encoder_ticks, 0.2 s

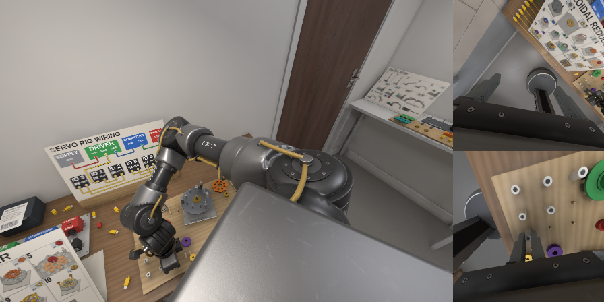R joints 75 21 -119 114 -64 -27 -58, 362 -164 42, 0 0 -100, 85 -52 0, 12. L joints 132 40 -122 96 -84 30 139, 522 359 445, 0 0 -100, 0 -100 0, 110. Torso joints 851. Base. Head -60 42. Camera 92 -72 754, 37 -64 -67, -87 -50 0
2899,2289,698,3347,1324,1744,1384,12,3544,2502,656,3144,1097,2391,3632,110,851,0,0,2048,1366,2525

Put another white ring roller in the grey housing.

2931,2303,705,3385,1305,1762,1408,8,3544,2502,657,3145,1098,2390,3633,110,851,0,0,2048,1366,2525
